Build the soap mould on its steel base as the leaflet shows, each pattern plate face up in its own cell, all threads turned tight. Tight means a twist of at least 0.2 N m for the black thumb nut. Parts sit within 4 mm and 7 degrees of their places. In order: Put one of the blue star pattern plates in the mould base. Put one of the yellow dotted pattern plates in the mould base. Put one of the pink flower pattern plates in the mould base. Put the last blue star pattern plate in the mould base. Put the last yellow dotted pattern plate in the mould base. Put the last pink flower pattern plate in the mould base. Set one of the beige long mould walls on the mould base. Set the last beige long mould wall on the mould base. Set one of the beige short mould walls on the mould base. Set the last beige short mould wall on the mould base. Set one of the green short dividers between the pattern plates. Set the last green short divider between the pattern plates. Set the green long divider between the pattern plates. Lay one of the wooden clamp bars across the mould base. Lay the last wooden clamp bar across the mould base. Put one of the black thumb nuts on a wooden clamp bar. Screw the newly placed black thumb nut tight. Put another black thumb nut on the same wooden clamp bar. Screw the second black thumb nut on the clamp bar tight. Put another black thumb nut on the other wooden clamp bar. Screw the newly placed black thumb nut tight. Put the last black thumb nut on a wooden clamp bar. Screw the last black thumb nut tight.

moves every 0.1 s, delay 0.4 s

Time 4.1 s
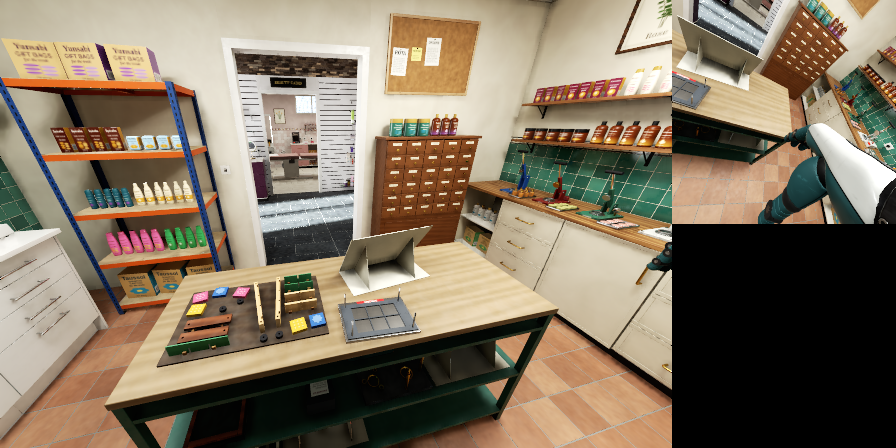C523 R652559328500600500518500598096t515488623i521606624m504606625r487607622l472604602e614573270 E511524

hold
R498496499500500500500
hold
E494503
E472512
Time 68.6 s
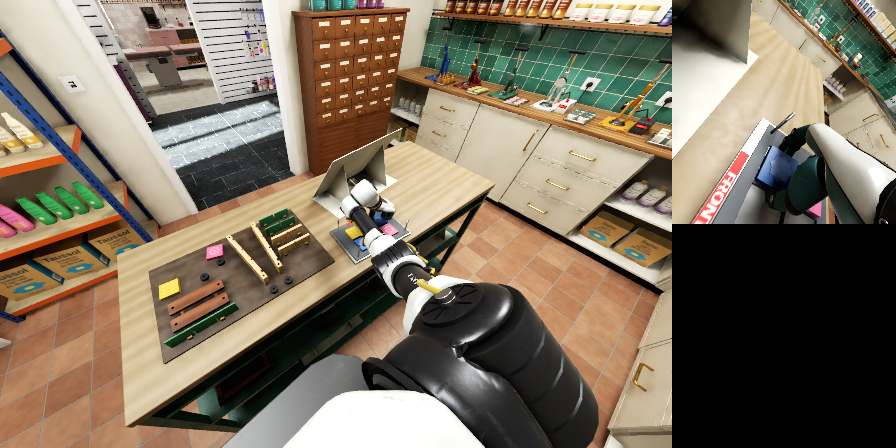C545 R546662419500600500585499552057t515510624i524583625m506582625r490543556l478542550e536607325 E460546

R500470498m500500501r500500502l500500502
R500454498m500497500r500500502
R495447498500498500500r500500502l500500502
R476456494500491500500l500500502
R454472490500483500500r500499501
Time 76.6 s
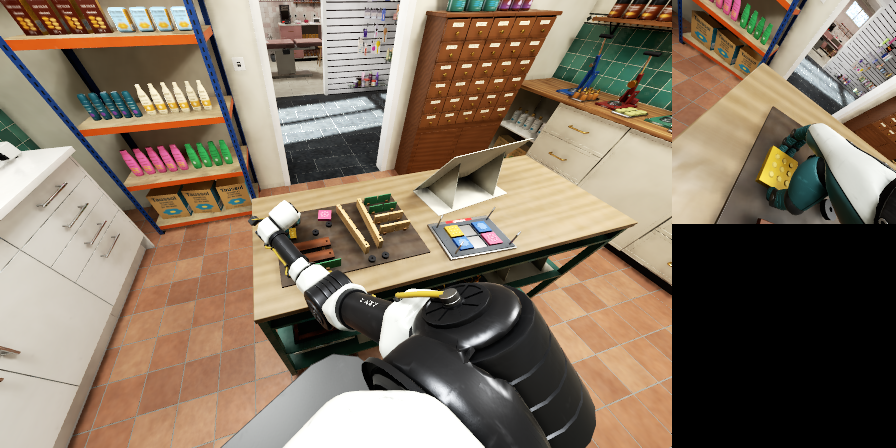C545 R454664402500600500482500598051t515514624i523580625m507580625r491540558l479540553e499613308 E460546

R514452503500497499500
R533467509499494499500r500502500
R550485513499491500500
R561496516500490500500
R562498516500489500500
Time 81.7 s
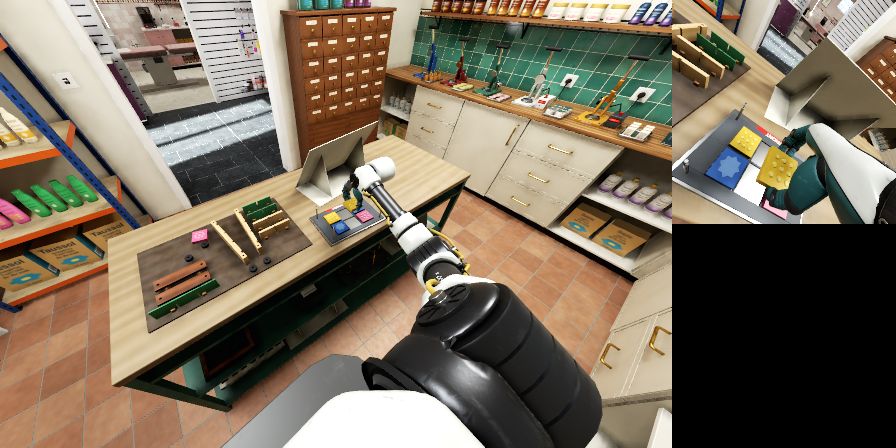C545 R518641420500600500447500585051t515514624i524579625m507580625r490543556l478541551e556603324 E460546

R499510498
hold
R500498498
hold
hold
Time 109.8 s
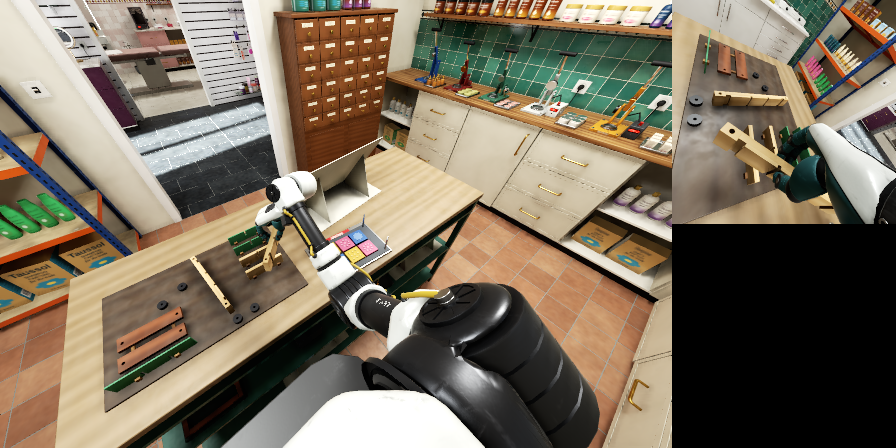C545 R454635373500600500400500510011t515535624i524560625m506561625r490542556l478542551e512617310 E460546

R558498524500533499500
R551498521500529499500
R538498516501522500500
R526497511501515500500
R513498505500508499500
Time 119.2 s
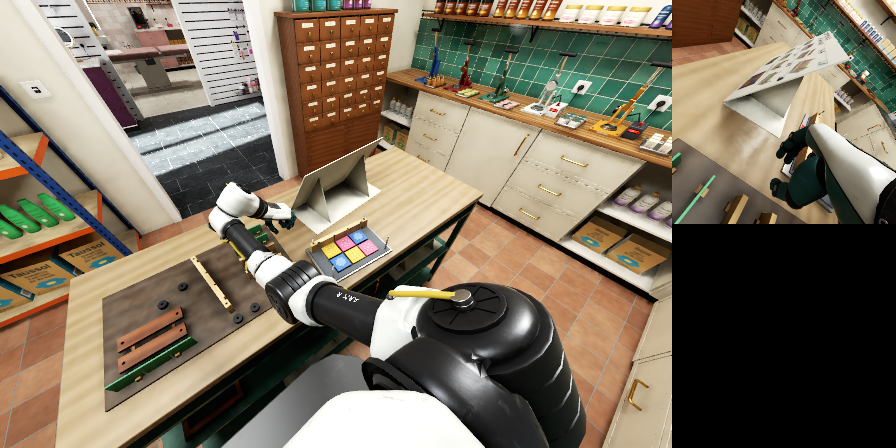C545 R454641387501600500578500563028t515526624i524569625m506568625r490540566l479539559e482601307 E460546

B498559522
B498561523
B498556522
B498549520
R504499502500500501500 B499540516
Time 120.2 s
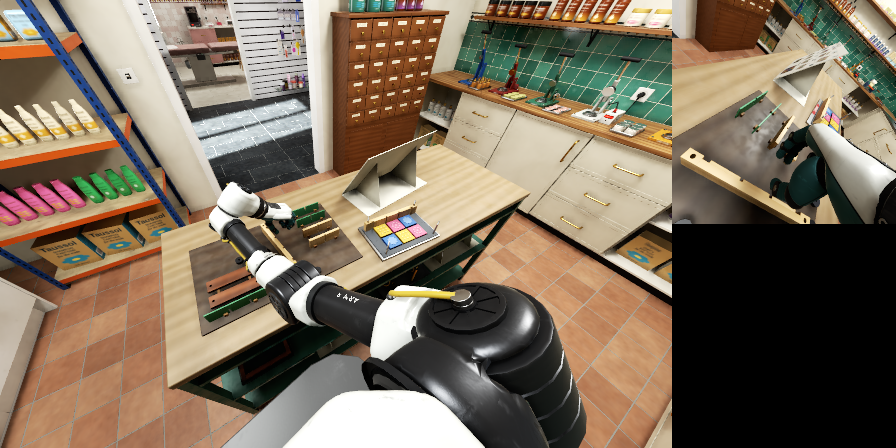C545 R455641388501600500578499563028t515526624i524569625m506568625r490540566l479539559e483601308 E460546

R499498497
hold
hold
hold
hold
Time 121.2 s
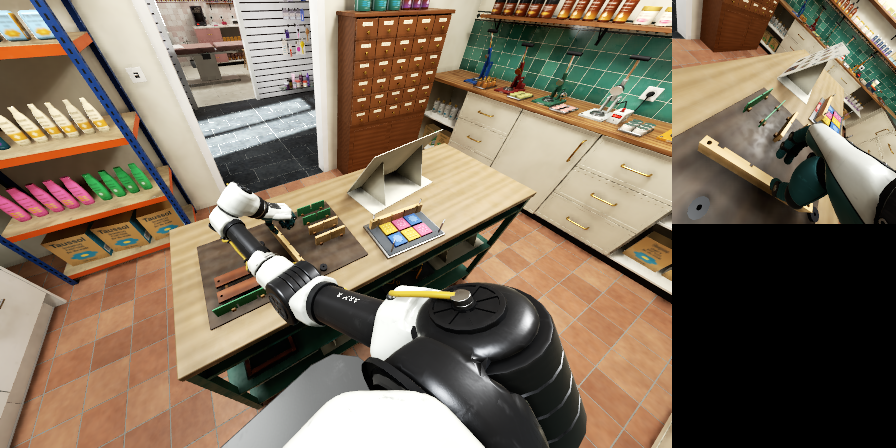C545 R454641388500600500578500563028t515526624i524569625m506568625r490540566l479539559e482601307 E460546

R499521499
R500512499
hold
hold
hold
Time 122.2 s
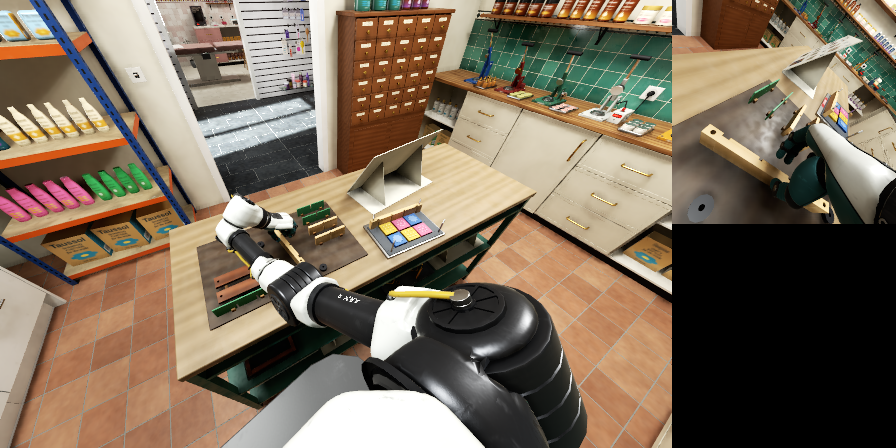C545 R454652387500600500578500563028t515526624i524569625m506568625r490540566l479539559e483602306 E460546

R500507499
R500502498
hold
Rt500504500i500494500m500495500
R500498499t500510500i500488500m500489500
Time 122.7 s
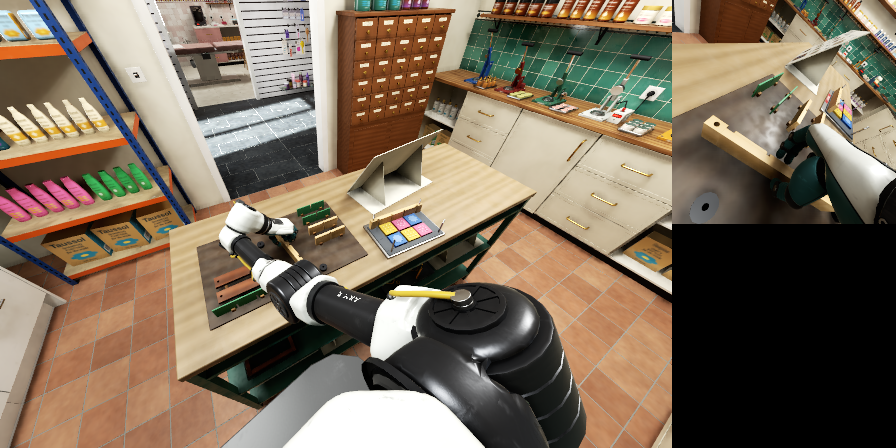C545 R454659387500600500578500562028t515526624i524569625m506568625r490540566l479539559e482601307 E460546

Rt500510500m500489500
Rt500501500i499499500m500499500
Rt501507497i499499498m500499498r500500498l500500499
Rt502516494i498494497m499495496r500500497l500500497
Rt502519493i498491497m499491496l501500497
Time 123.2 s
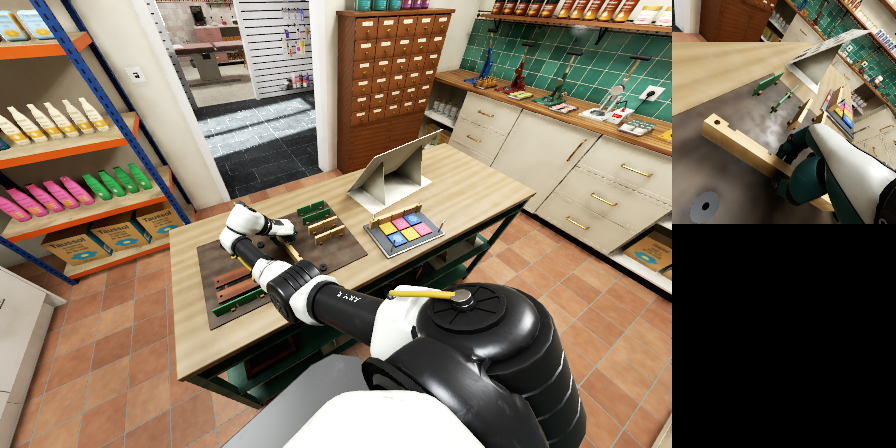C545 R453659387500600500578500562015t515531624i524561626m507561625r490540566l479539559e482601307 E460546

Rt501516494i498491497r500500497
Rt501517494i499489496m500490496r500500497l501501498
Rl500500498
Rr500500497l500500498
Rt502518494i498490497l500500498
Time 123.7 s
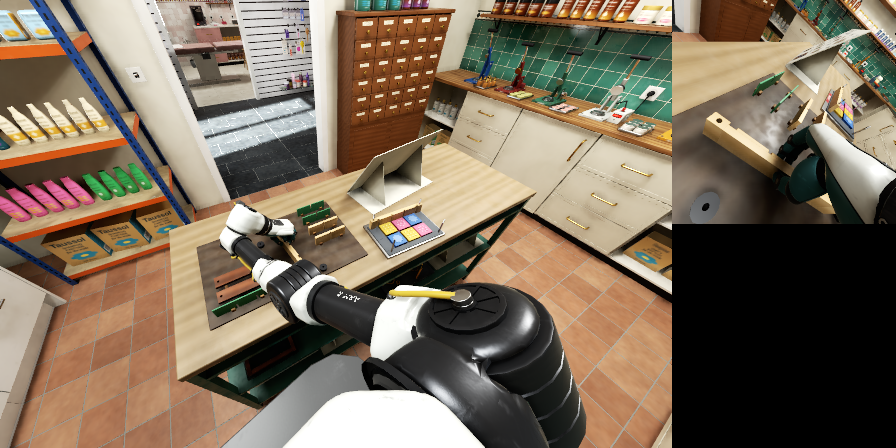C545 R454659387500600500578500562011t515535623i523561625m506561624r490540563l479539557e482601307 E460546

Rr500501497l500501498
hold
hold
Rr499501499l500501499
R500497499
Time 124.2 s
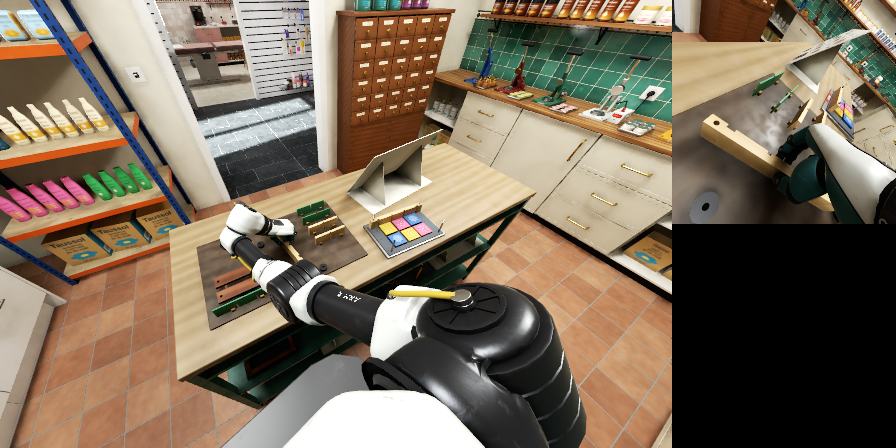C545 R454659387500600500578500562011t515534623i524560625m507560625r490540559l479540553e482601307 E460546

hold
Rr500501499l500501499
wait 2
R500488498
R500476498
R499462499
R501453499500499500500
R506449501500493500500
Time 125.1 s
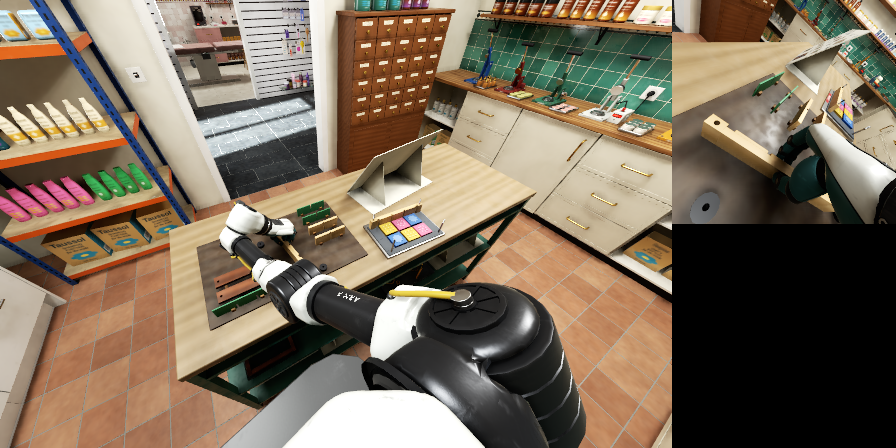C545 R454659387500600500578500562011t515534623i523560625m507560625r490542556l478542551e482601307 E460546

R515455501500485500500
R525472503500476500500
R531488504500469499500
R534497505500466499500
R534498505501465500500
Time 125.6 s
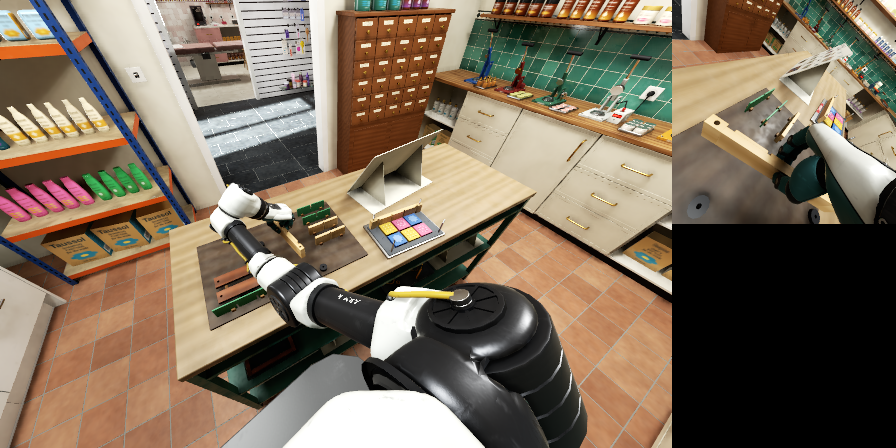C545 R455640387500600500574500567011t515534623i523560625m507560625r490542556l478542551e483602306 E460546

R534498505501465500500
R533498505500465500500
R534497505500465500500t501518493r500501500
R534497505500465500500
R533498505500466500500
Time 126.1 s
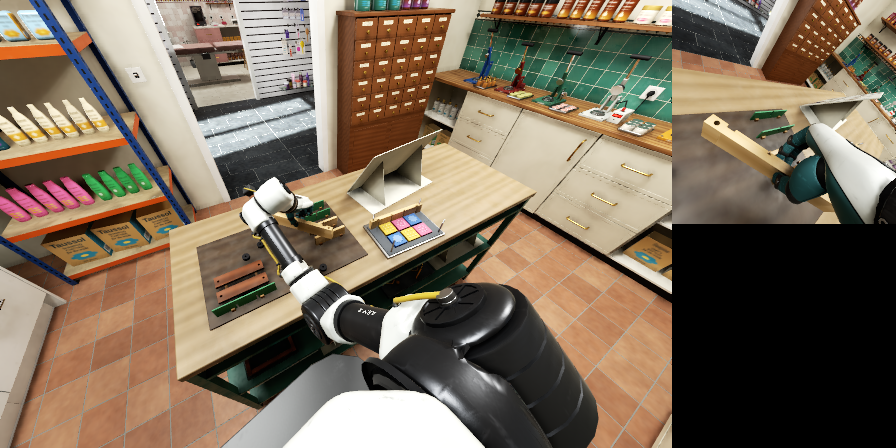C545 R470635390500600500530500595011t515534623i523560625m507560625r490542556l478542551e498616302 E460546

R533498505500466500500
R531498504500468500500
R528497504500471500500
R521497503500478501500
R515497502500485501500
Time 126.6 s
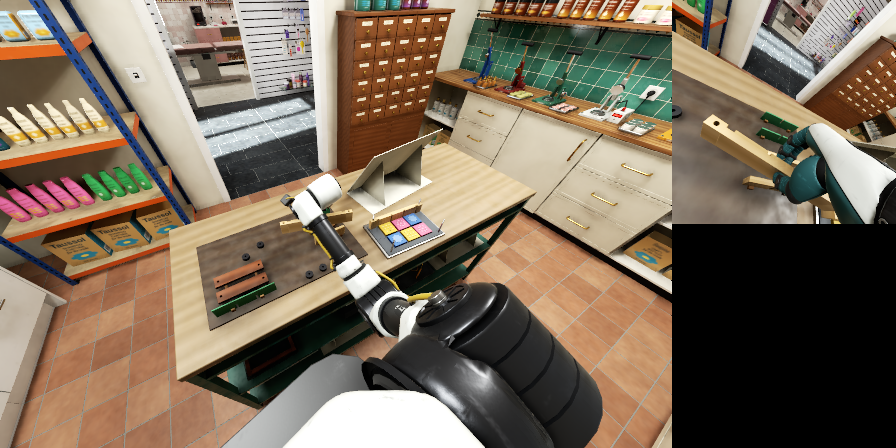C545 R486635393500600500471500596011t515534623i523560625m507560625r490543556l478542551e527621307 E460546

R507498500
hold
hold
R500498499500500500500
hold
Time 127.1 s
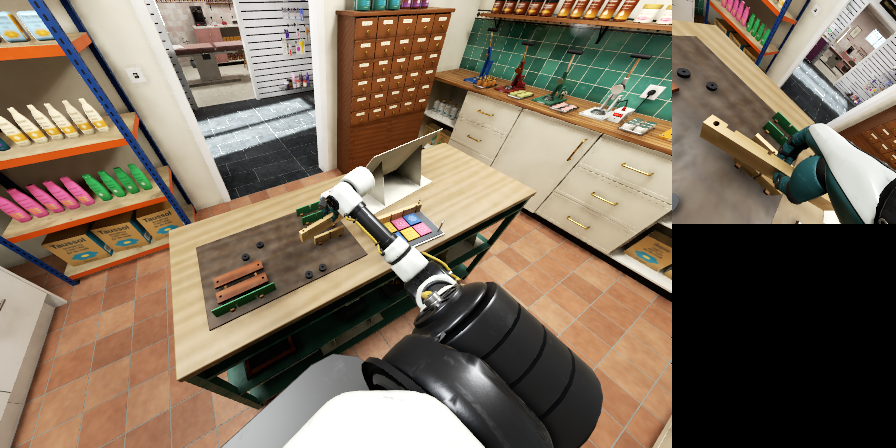C545 R497635395500600500436500577011t515534623i523560625m507560625r490543556l478542551e555613314 E460546

hold
B499498498
B496494493
B492487486
R502498499 B488480479
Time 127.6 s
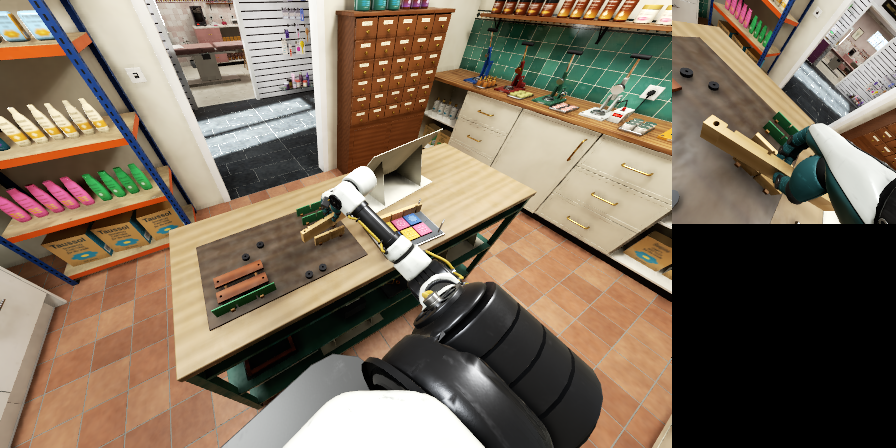C545 R497635395500600500436500577011t515534623i523560625m507560625r490543556l478542551e557612315 E460546

B484473472
B481468467
B479465464
B478465462
B477465462
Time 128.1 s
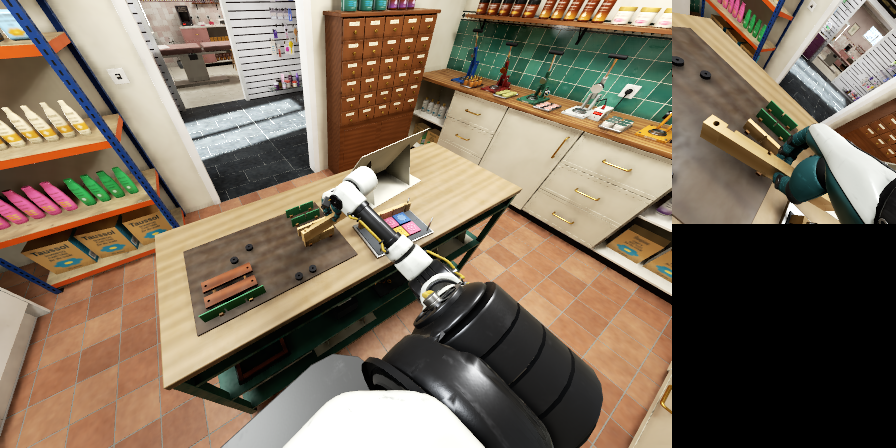C545 R499635396500600500436500577011t515534623i523560625m507560625r490543556l478542551e557612315 E460546

B479467464
B481469467
B484474472
B488480479
B492487487
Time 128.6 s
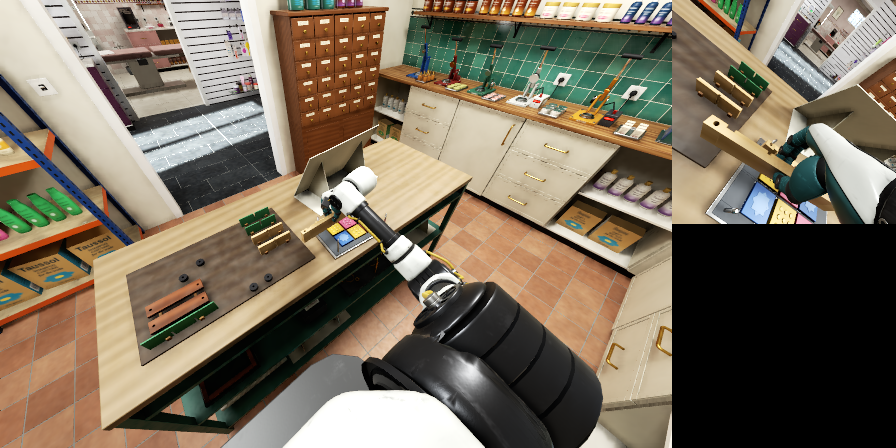C545 R497635395500600500436500577011t515534623i523560625m507560625r490543556l478542551e553612315 E460546

Ri499491497
hold
hold
hold
hold
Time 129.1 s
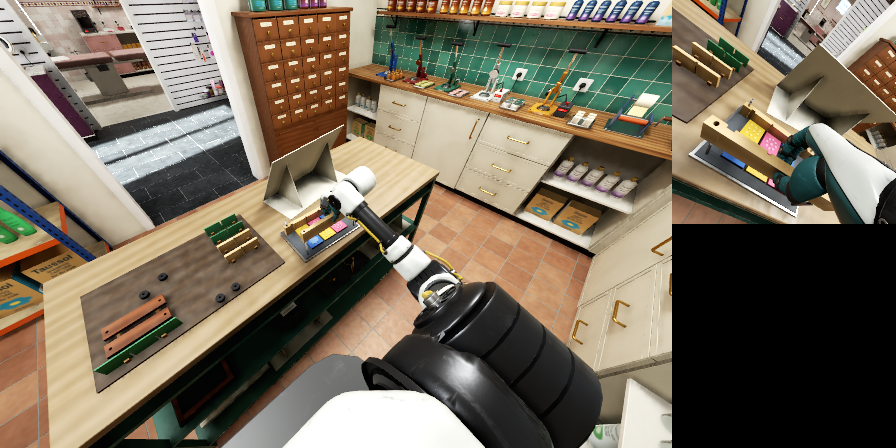C545 R496635395500600500436499577011t515534623i523560625m507560625r490543556l478542551e554612314 E460546

hold
hold
hold
hold
R500503499501501501500
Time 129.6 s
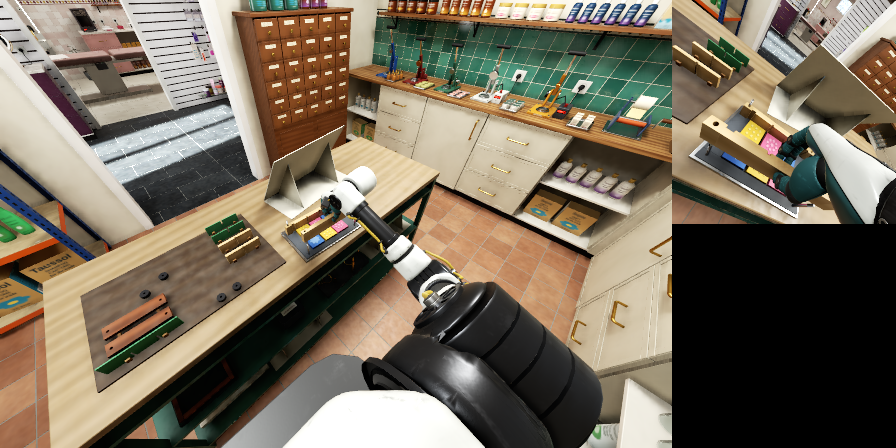C545 R498635395500600500436500577011t515534623i524560625m507560625r490543556l478542551e557612315 E460546

R502508500501502501500
R503507499501502501500
R501501499
hold
hold
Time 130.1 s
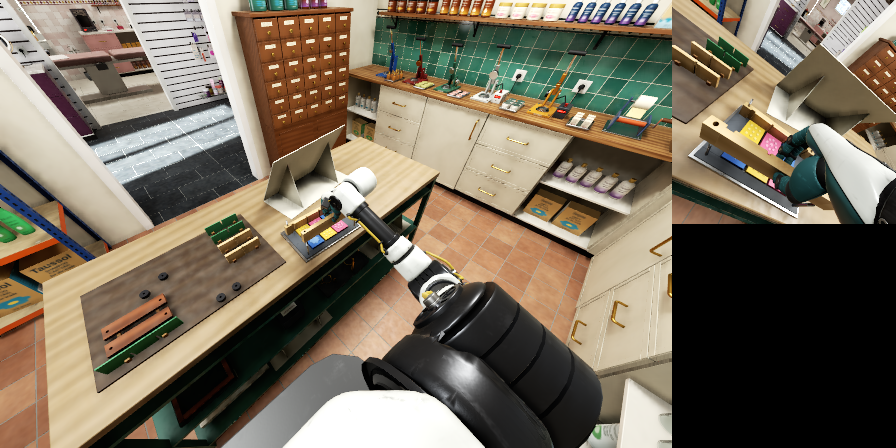C545 R498636395499600501437499577011t515534623i524560625m507560625r490543556l478542551e557612314 E460546

hold
hold
hold
R499499499
hold
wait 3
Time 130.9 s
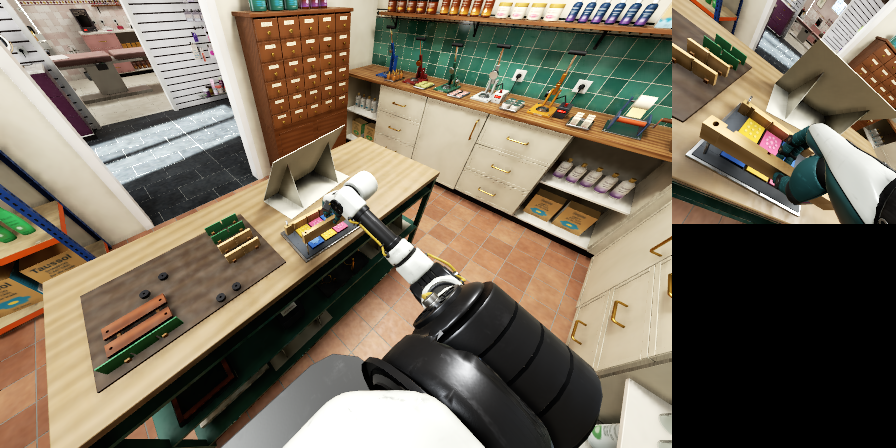C545 R498638396499600501438498578011t515534623i524560625m507560625r490543556l478542551e558613313 E460546

R499499499
hold
R499501499
R499502499
R499503499
R500503499
R500503499
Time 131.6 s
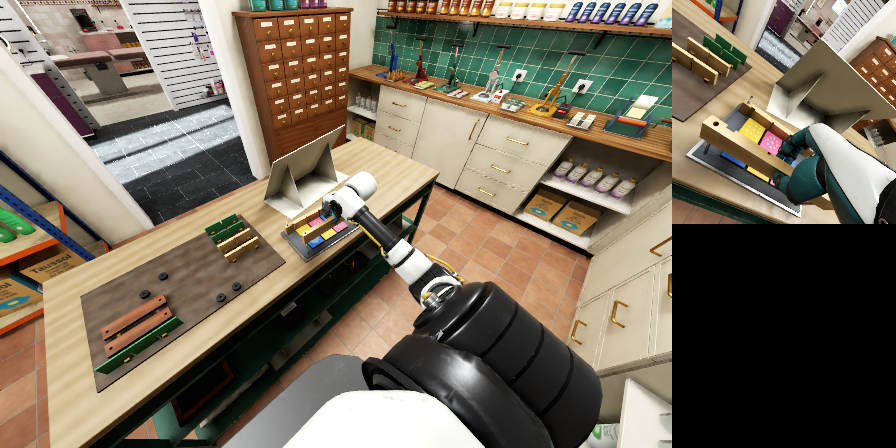C545 R498638396499600501438498578011t515534623i524560625m507560625r490543556l478542551e557613313 E460546

R500503499
hold
hold
R499498498
hold
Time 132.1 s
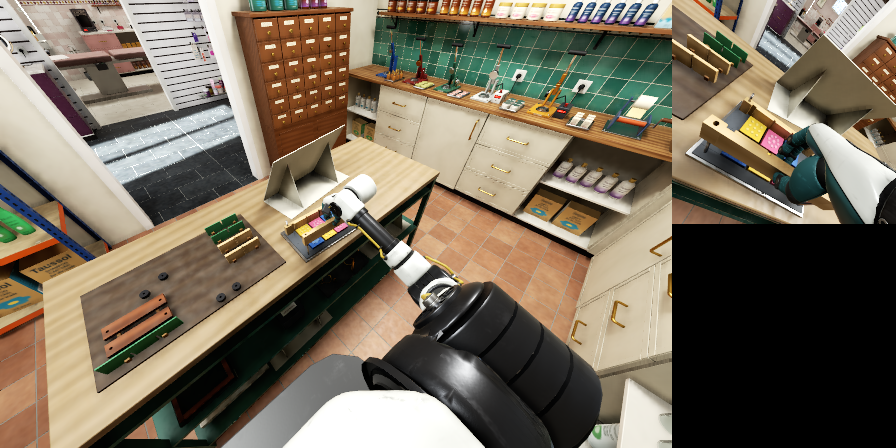C545 R498641396499600501438498578011t515534623i524560625m507560625r490543556l478542551e557614312 E460546

hold
R499499499
R499501499
R500503499
R500504499
R500505499t502518493i499492497m498490495
R499504499
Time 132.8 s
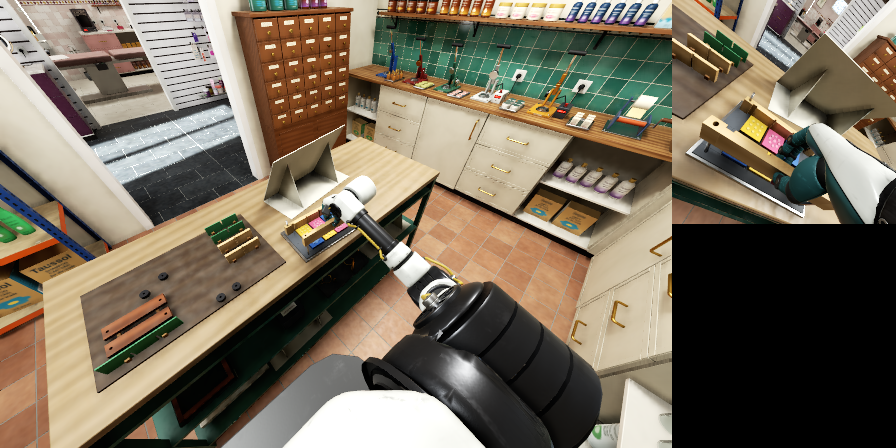C545 R498642396499600501438498578011t515534623i524560625m507560625r490543556l478542551e557614312 E460546

R499504499
R499504499
R500504499
R500504499
R500504499
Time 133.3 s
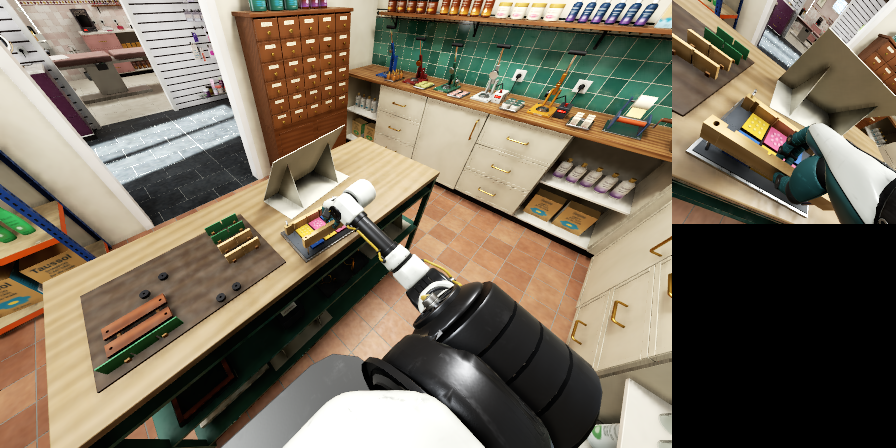C545 R498645396499600501438498578011t515534623i524560625m505560625r490543556l478542551e556615311 E460546

R499504499
R499504499
R499504499
R500504498
R500504498
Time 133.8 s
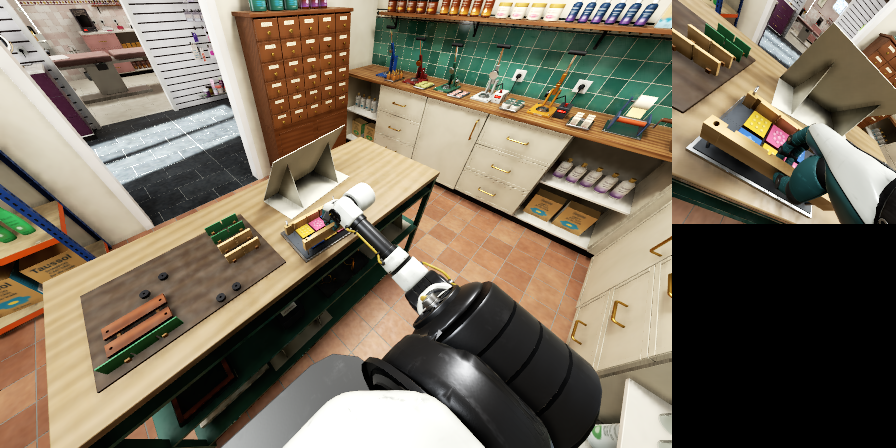C545 R498648396499600501438498578011t515534623i524560625m505560625r490543556l478542551e555616310 E460546

R500504499
R499504499
R499504499m500491496
R499504499
R500504499
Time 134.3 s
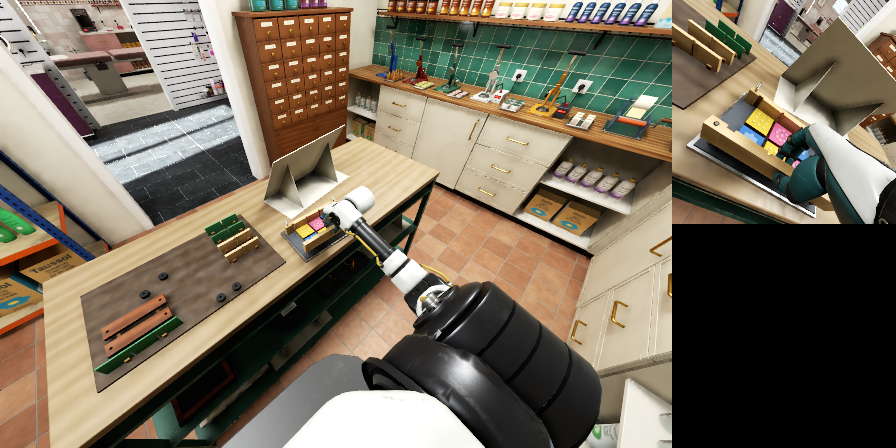C545 R498651396499600501438498578011t515534623i524560625m505560624r490543556l478542551e555617309 E460546

R500504499
R500505499
R500505499
R499504498
R499504499
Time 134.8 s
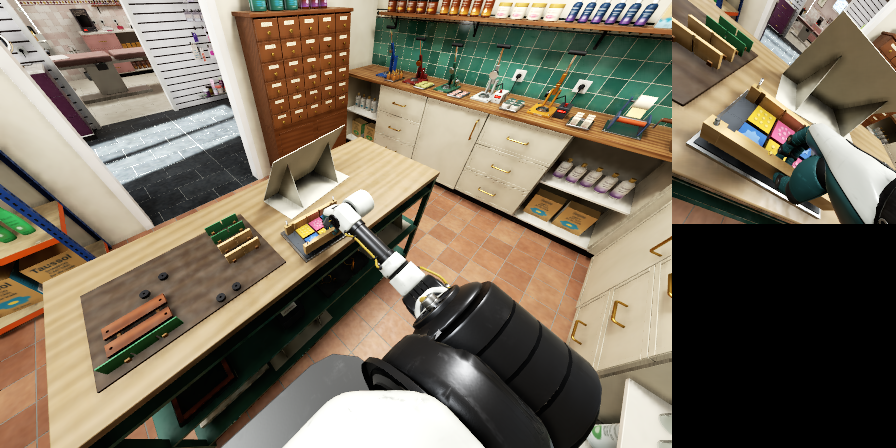C545 R498654396499600501438498578011t515534623i524560625m505560625r490543556l478542551e554618308 E460546

R499503499500500499500
R500500499
hold
hold
hold
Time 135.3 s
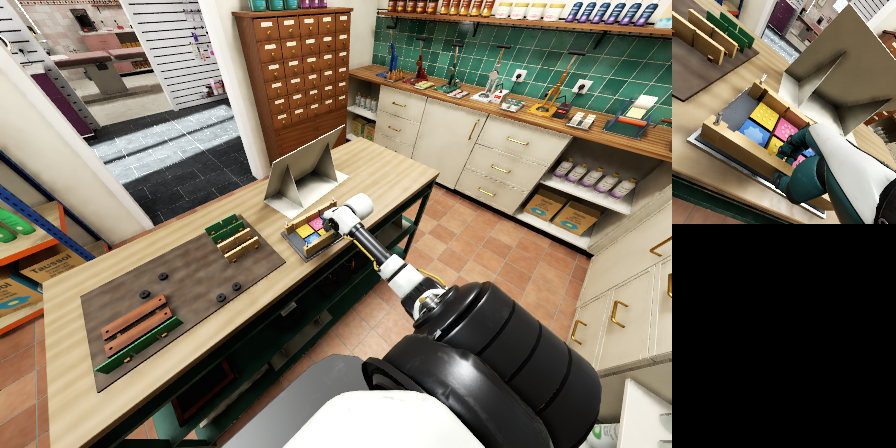C545 R498657396499600501438498578011t515534623i524560625m505560625r490543556l478542551e553618307 E460546

R500499499t501509497i499496498m500495498
Rt499500500i500499500m500499500
Rt500498500i500502500m500502500
Rt500496500i500504500m500504500
Rt500494500i500507500m500507500r500499502l500499501
Rt500494500i500506500r500500504l501498504
Rt500496501r500499504l500499503
Ri499502500m501501500r500497504l501498505
R499491499r500498504l500500503
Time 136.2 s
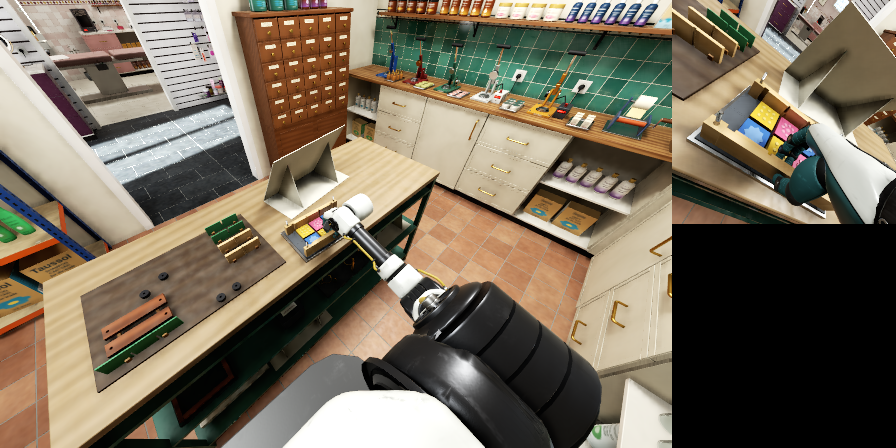C545 R498657396499600501438499578016t515532623i525562625m505563625r490543556l478542551e553619307 E460546

R499477499r500499505l500500503
R494464498l500500502
R484457496
R480464496r500500501
R486479497l501500501
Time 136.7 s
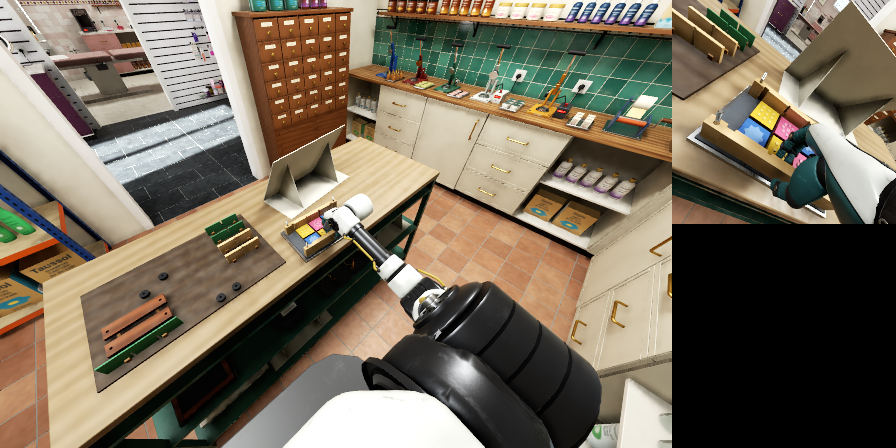C545 R498657396499600501438499578028t514526624i524568625m506568625r490540562l478540556e553618307 E460546

hold
Rl500499501
hold
hold
hold
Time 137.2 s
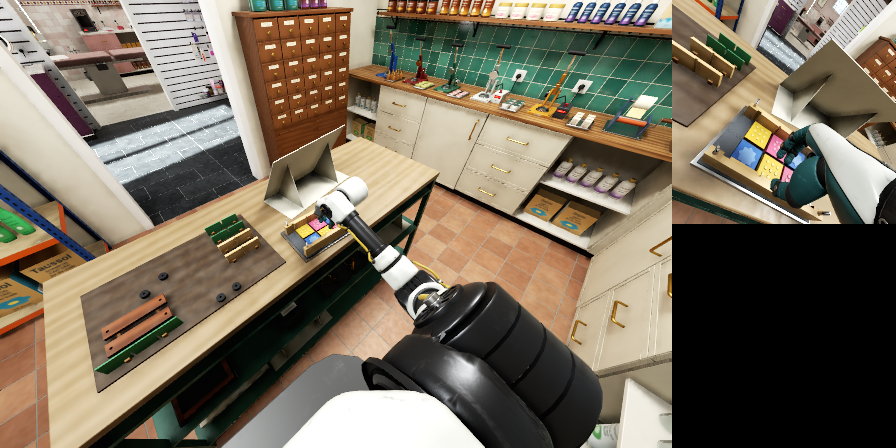C545 R492641395499600501438498578028t514526624i524569625m506568625r490540566l478540559e549617311 E460546

R474499495500499500500t501503500m500499500
R448499491500498500500t501510498i500497500m500496499r500500498l501501499
R430498487499497500500t501503499i500499500m500499500r499500500l501500500
R429498487500497499500t501510497i499495499m500495498r500500498l500500498
R431498488t500499500i500499500m500500501r500500501l500500501
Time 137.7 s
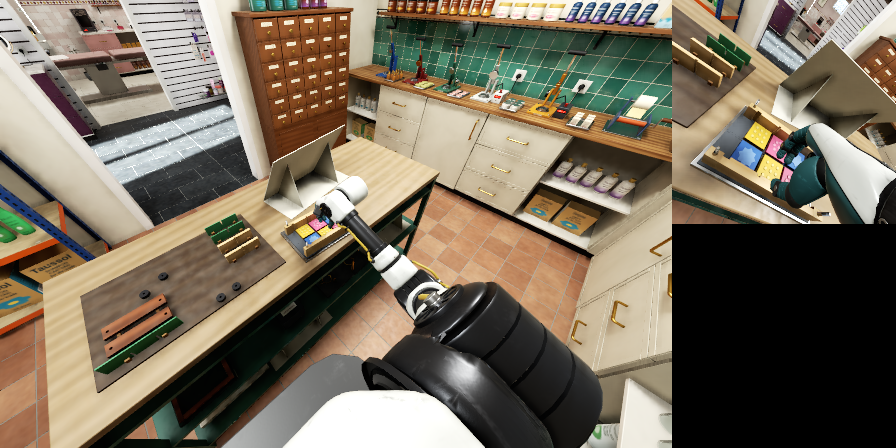C545 R492641395499600501438499578028t514526624i524569625m506568625r490540566l478539560e549617311 E460546

R432498488500498500500t500505499i500497499m500497499r500501499l500500499
R434498488500498500500t501509498i500495499m500495499r500500497l501500497
R434498488500497500500t499494502i500501501m500502501r500500501l500500501
R433498488l500500502
R434499488501498500500r500500502l500500502
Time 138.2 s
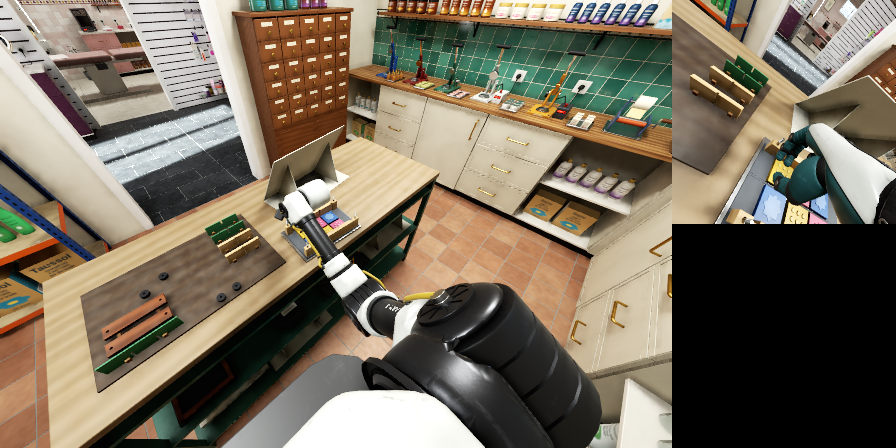C545 R463642390500600500435500576014t516535622i523565624m506564624r490540565l478539559e516620307 E460546

R444509489501498500500m500501500r500500501
R459519491
R479525495
R493522498
R501514499
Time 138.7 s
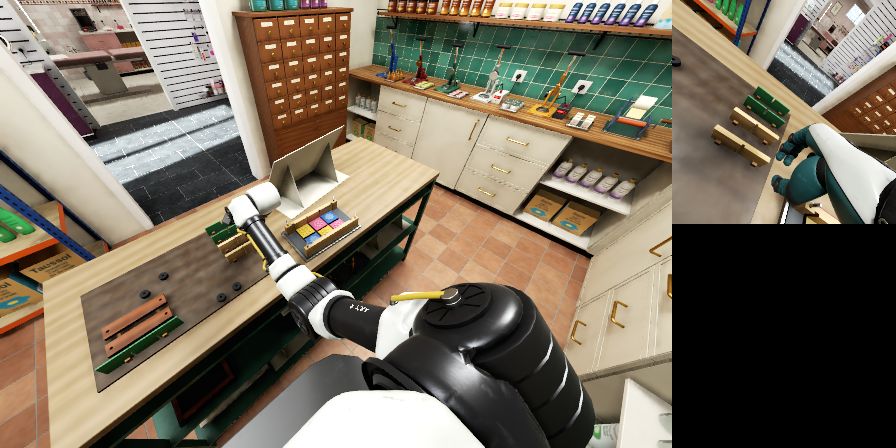C545 R430642385500600500432500573021t515529624i523566625m506566625r490540566l478539559e489610303 E460546

hold
R500500498500500500500
hold
hold
hold
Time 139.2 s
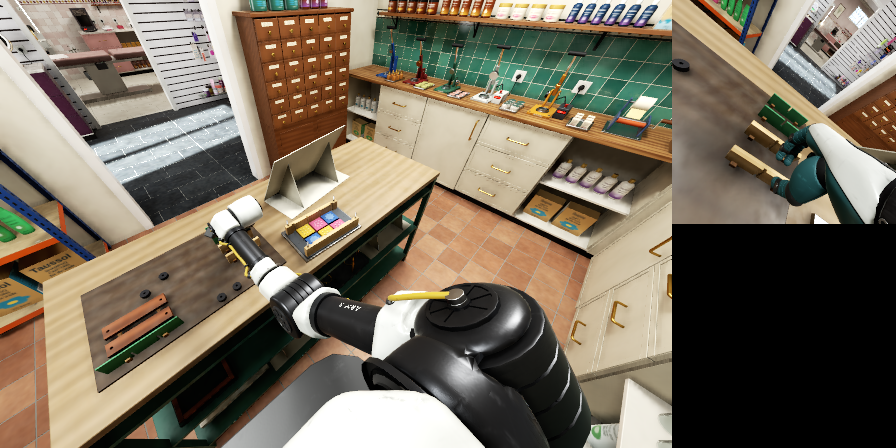C545 R420652383500600500431500572022t514528624i523566625m506566625r490540566l478539559e484606302 E460546

hold
R501498499
R502502500
R504510501
R504516501500500501500
R502517500
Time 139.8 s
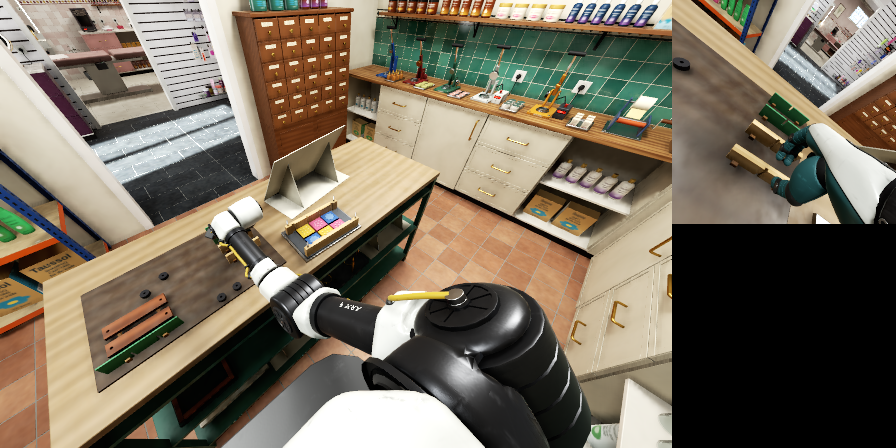C545 R419652383500600500431500572022t514528624i523566625m506566625r490540566l478539559e484606302 E460546

R500512499
R500505499
hold
hold
Rt501506500i500495500m500495500
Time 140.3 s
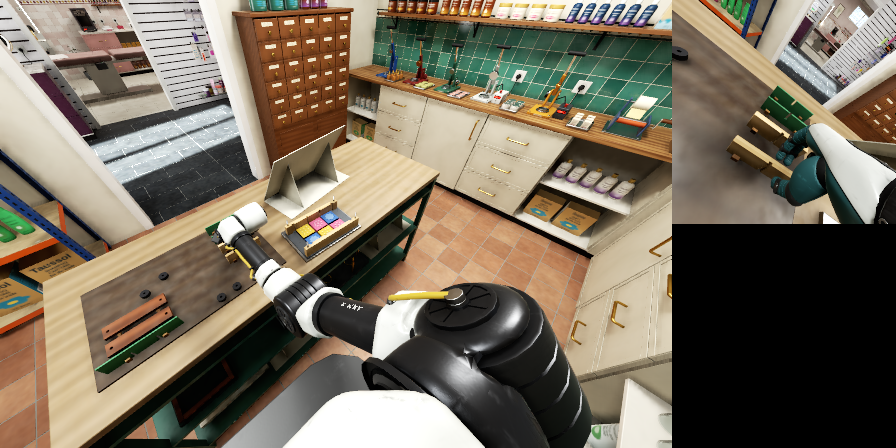C545 R421658383499600500431500572022t514528624i523566625m506566625r490540566l478539559e485607303 E460546

hold
Rt500506500i500495500m500495500
Rt500505500i500494500m500495500
Rt500505500i500495500m500495500
Rt500501500i500494500m500495500
Rt500505498i500497499m500498499
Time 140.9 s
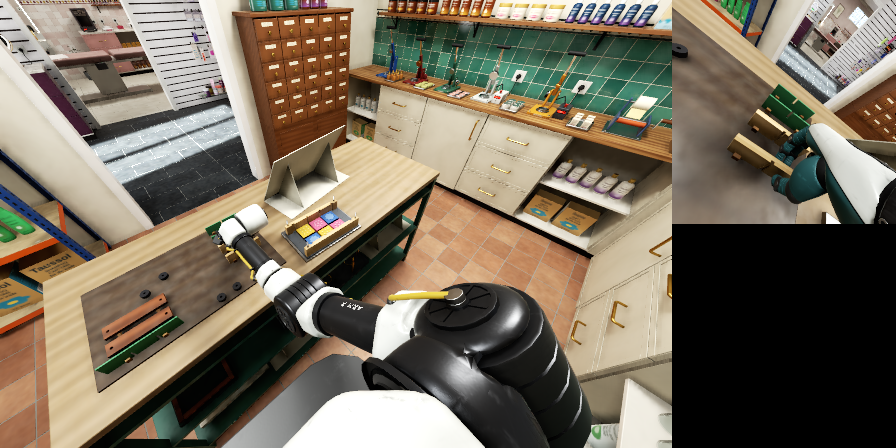C545 R421659384499600500431500572015t515532625i523562626m506562625r490540566l478539559e485607303 E460546

Rt501514495i499495497m500496497r500501498l500500498
Rt502522492i498492496m499494496r500500497l501500497
Rt502521492i498491496m499492496r500500497
Ri498490497m499491496r500500497l501501497
Rr500500497
